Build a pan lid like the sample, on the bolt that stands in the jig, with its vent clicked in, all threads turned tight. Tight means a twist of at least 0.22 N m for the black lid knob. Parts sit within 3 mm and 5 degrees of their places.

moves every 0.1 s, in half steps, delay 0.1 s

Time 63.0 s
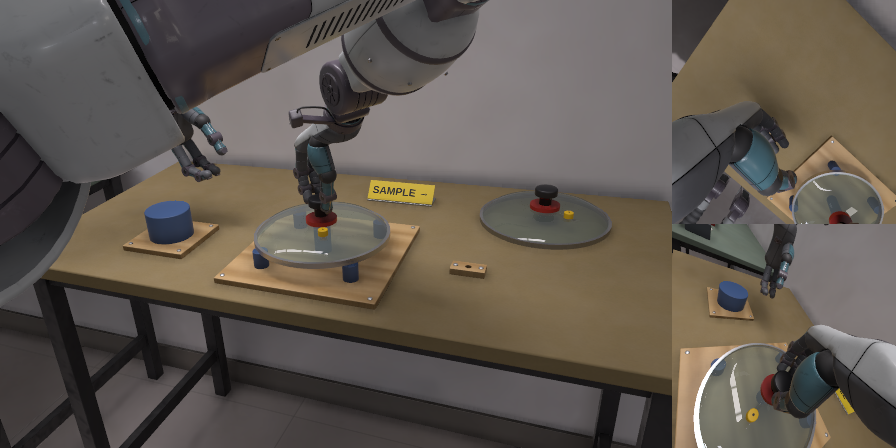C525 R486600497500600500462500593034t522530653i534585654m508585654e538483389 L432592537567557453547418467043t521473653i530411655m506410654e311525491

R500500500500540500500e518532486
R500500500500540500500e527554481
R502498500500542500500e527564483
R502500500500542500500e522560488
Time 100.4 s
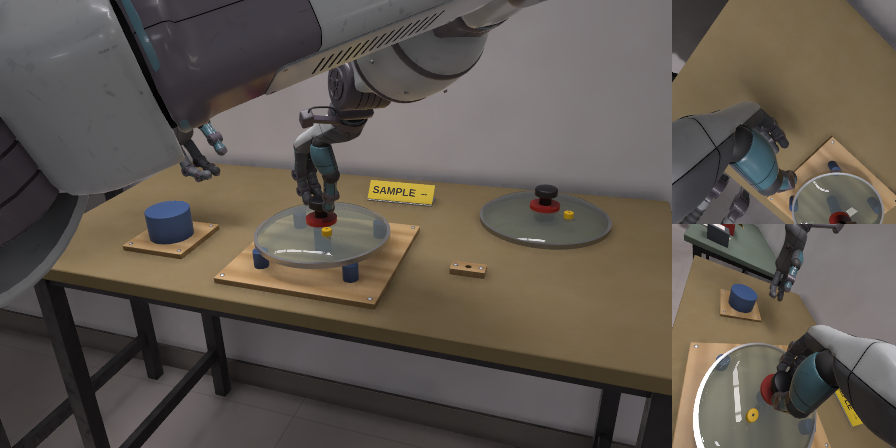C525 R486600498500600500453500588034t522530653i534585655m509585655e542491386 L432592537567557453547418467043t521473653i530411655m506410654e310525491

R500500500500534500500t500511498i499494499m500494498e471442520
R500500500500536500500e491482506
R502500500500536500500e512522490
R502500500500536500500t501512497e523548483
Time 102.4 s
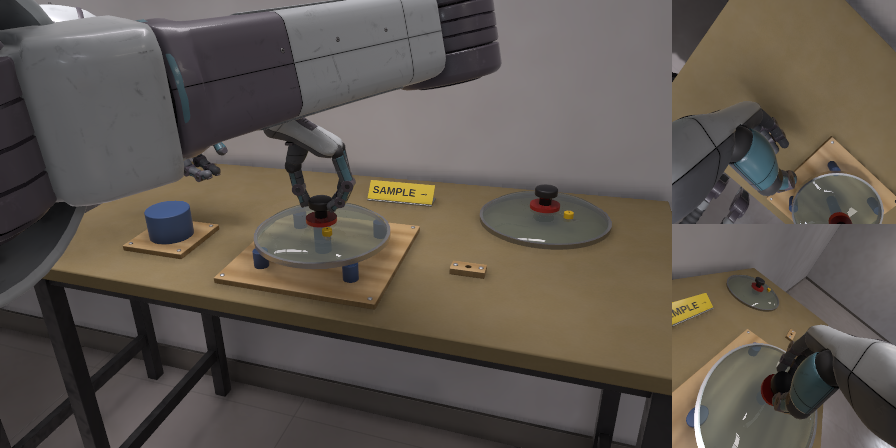C525 R486600498500600501596500472034t521530653i534584654m509584654e527521418 L432592537567557453547418467043t521473653i530411655m506410654e310525491

hold
R500500500500500500500
hold
hold
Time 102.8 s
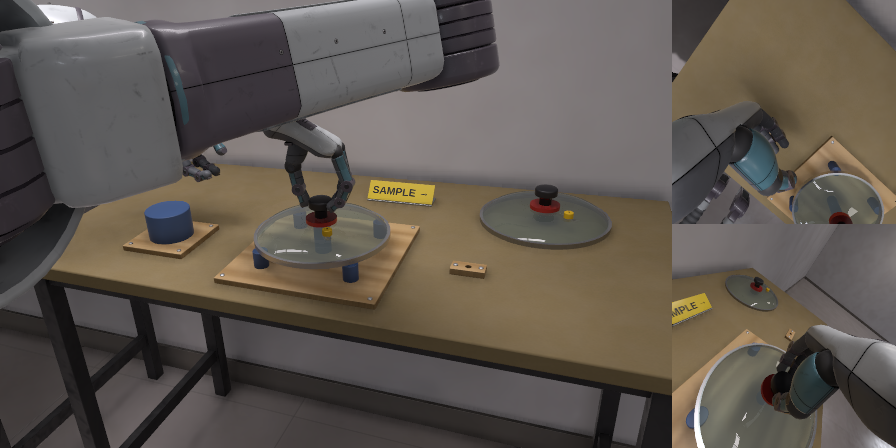C525 R486600498500600501596500471034t520530653i534584654m509585654e526521418 L432592537567557453547418467043t521473653i530411655m506410654e310525491

hold
R502500498498496500500t502515497i499494499
R502502498498492500500t501506499i499497500m500497499e502484498
R502502498498490500500t499500500i500501500m500501500e503476495
R502502498498488500500t499499500e500470498
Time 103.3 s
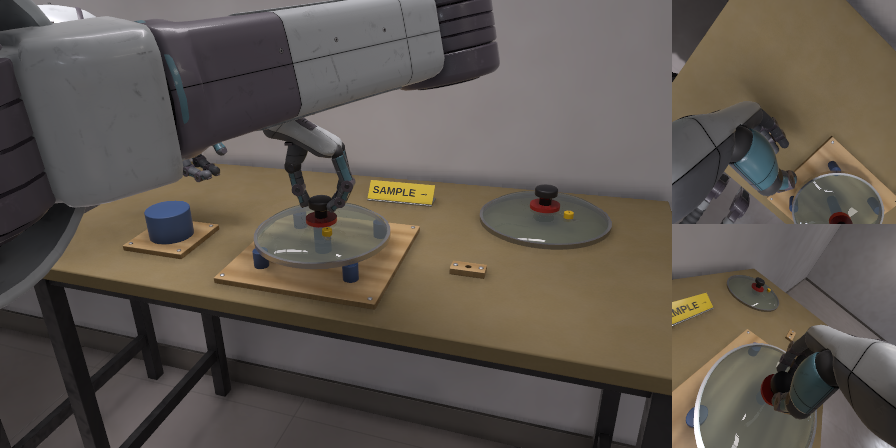C525 R486600498500600500597500475035t521529653i534584655m509584654e526519418 L432592537567557453547418467043t521473653i530411655m506410654e310525491

R500502500500474500500e504456491
R500502500500456502500t499500500i500501500m500502500e511454482
R502500498500428502500t499499500i500503500m500503500
R502498500500406502500m500503500
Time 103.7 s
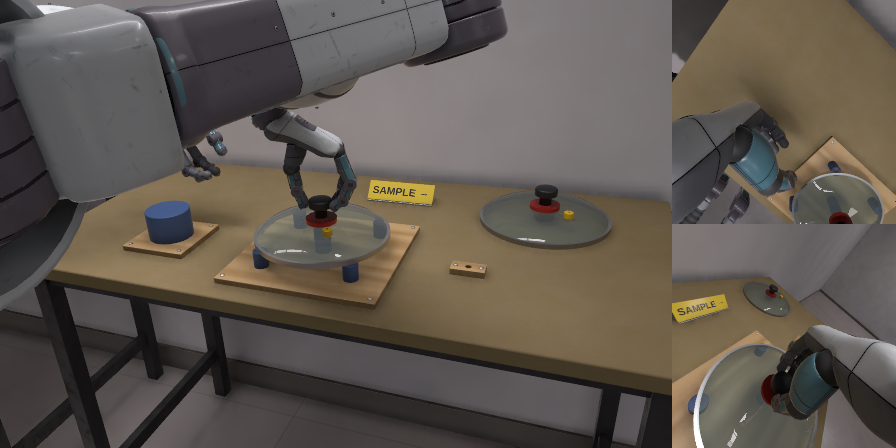C525 R486601498500600500600500499039t521527653i534586654m509586654e529510414 L432592537567557453547418467043t521473653i530411655m506410654e310525491

R501500496500396502500t500499499
R502500498500392502500t500499499e556488408
R500500498500392502500
R500500498502394502500t500501500m500501500e551502403
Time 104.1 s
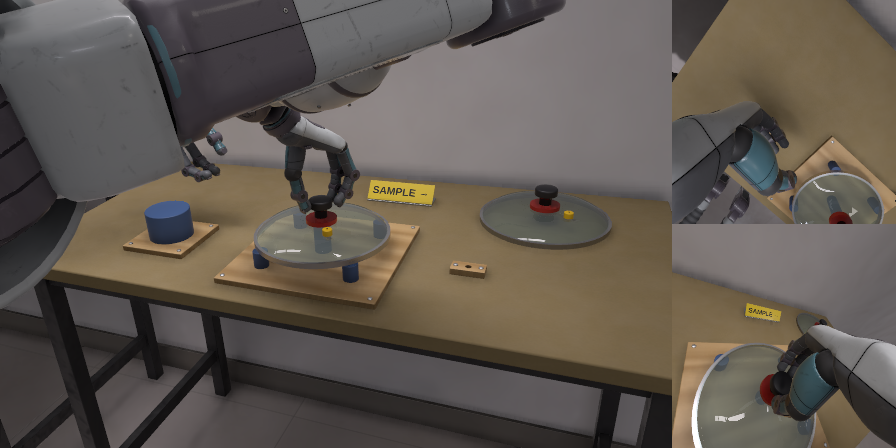C525 R486600498501600499573500568043t521525653i534588654m509589655e540506397 L432592537567557453547418467043t521473653i530411655m506410654e311524491

R502502498503400504500i500501500
R502500500503406504500t501501501
R500496502503420504500e511464459 Le500496500
R498500500501438504500e495446487
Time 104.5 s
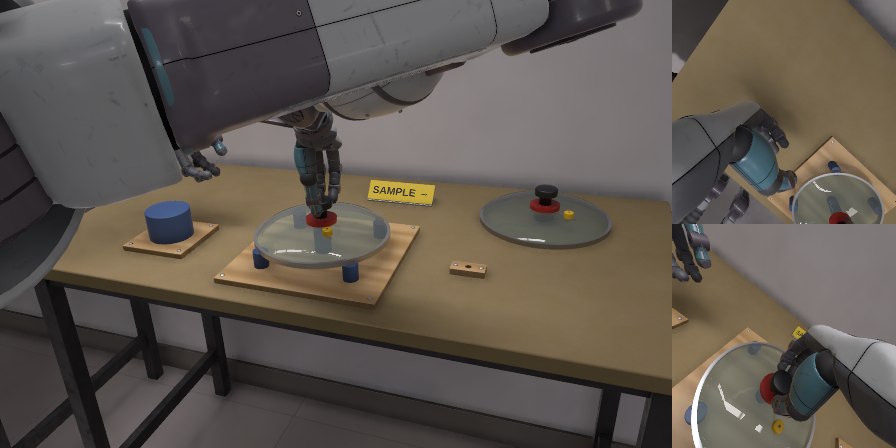C525 R486601498501600499511500599043t521526653i534589654m509590655e546503384 L432592537567557453547418467043t521473653i530411655m506410654e310525491

R498498500500450502500e484432503
R500498500500454502500e480436510
R502498502500454502500e479450516
R502496502500458502500
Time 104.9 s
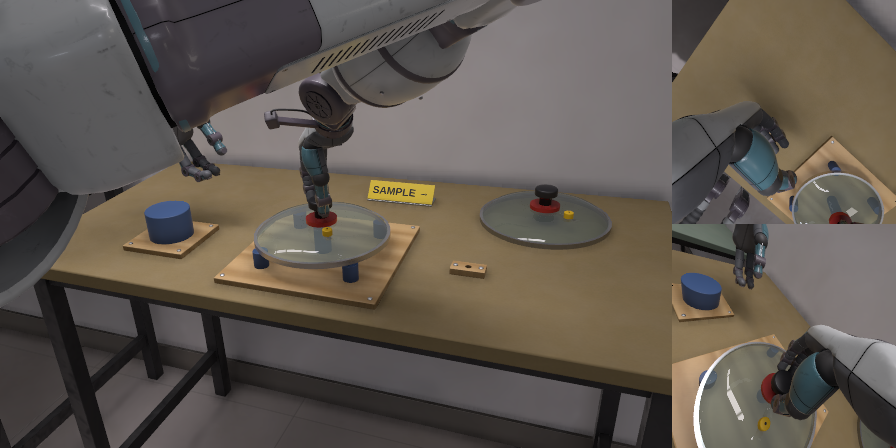C525 R486601497501600500473501596043t521526653i534589654m509590655e542491386 L432592537567557453547418467043t521473653i530411655m506410654e310525491

R502496502500462502500
R502502500500462502500
R500502502500462502500
R502500502500462500500
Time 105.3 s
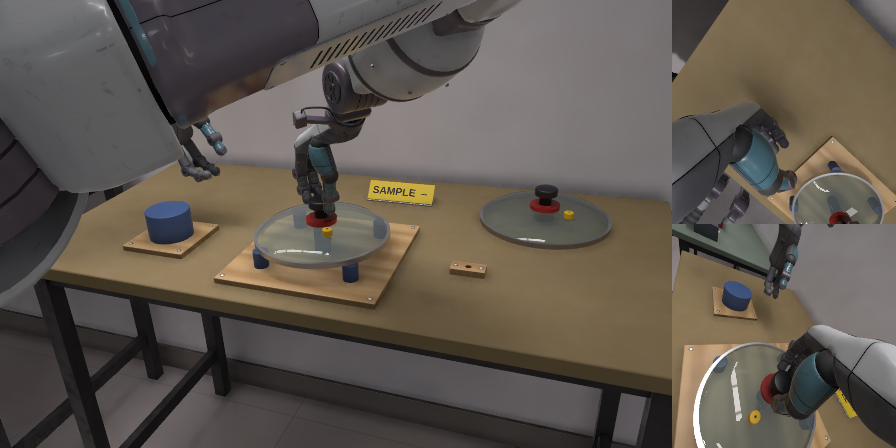C525 R486601498501600500447500584043t521526653i534589654m509590655e545498384 L432592537567557453547418467043t521473653i530411655m506410654e310525491

R500500500500458500500
R500500498500448502500
R500500500500440502500
R502500502500438500500
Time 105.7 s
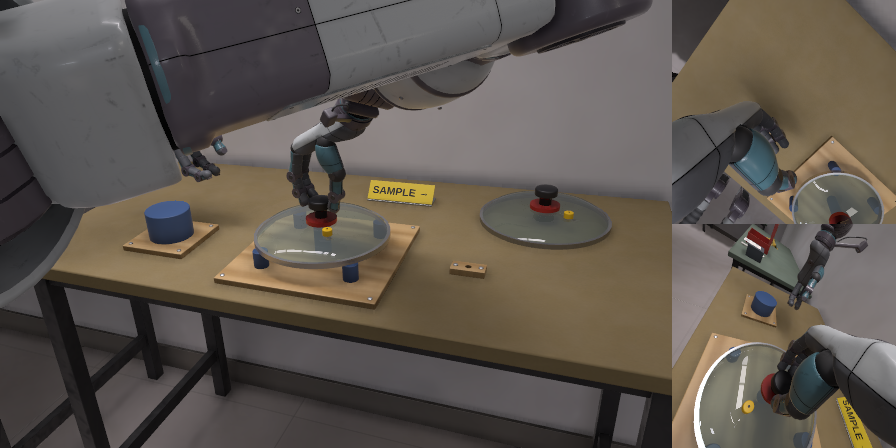C525 R486600497500600500421500561043t521526653i534589654m509590655e546511386 L432592537567557453547418467043t521473653i530411655m506410654e310525491

R500502502500440500500
R498502500498448500500
R498502500498468500500
hold
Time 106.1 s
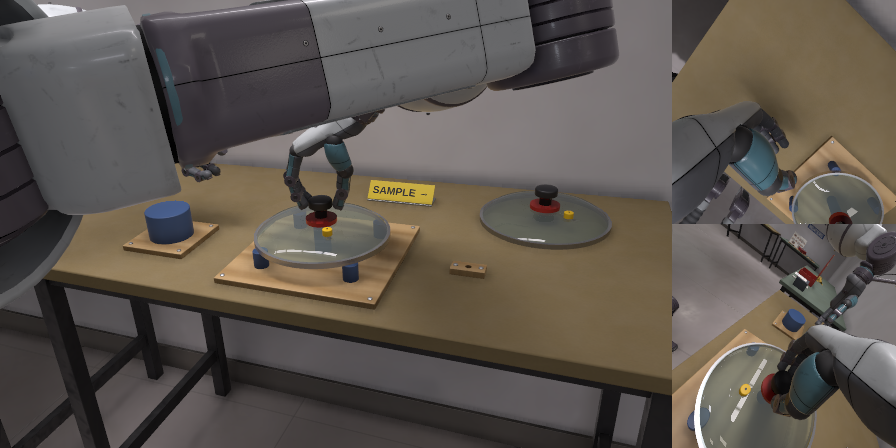C525 R486600498499600500403499525043t521526653i534589654m509590655e544517393 L432592537567557453547418467043t521473653i530411655m506410654e310525491

hold
hold
R500500502500504498500t500502500i500499500m500498500
R498500502500506498500t500506500i500496500m500495500
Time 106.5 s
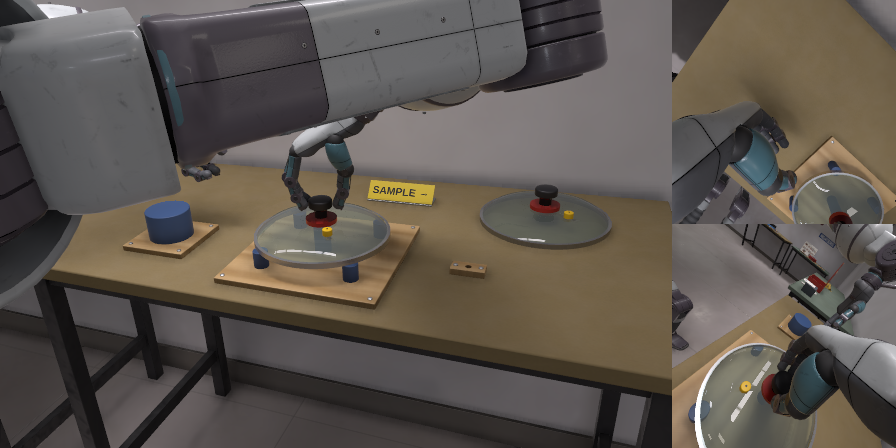C525 R486601498500600500403500523043t521526653i534589654m509590655e543516393 L432592537567557453547418467043t521473653i530411655m506410654e310525491

R498498500500508500500m500495500
R500498500500510500500t500505500i500496500m500495500
R502500500500518500500t500503499i499500500m500498499
R502500500500528500500t501510498i499497499m500495498
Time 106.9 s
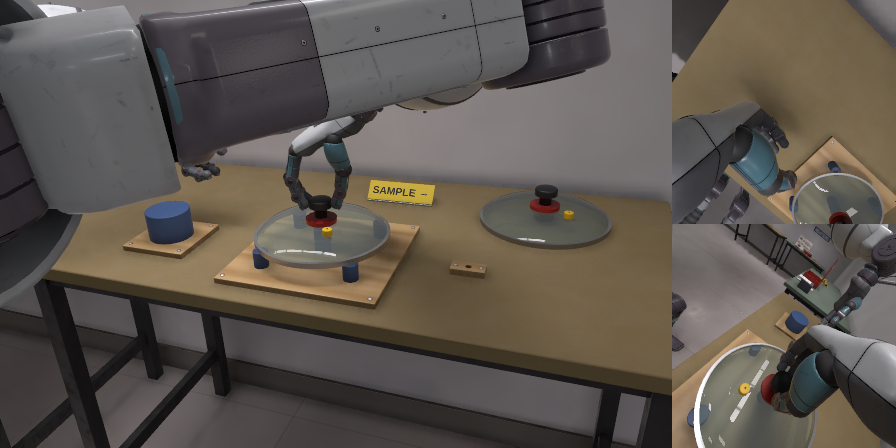C525 R486600498500600500405500530037t521529654i534586655m509586655e544515391 L432592537567557453547418467043t521473653i530411655m506410654e310525491

R502500500500546500500t502517496i499494499m500493497
R500500500502560500500t502518496i499492498m499491497
R500498500502566500500i499491498m499491497
R500498500502558500500t501518496m499491497
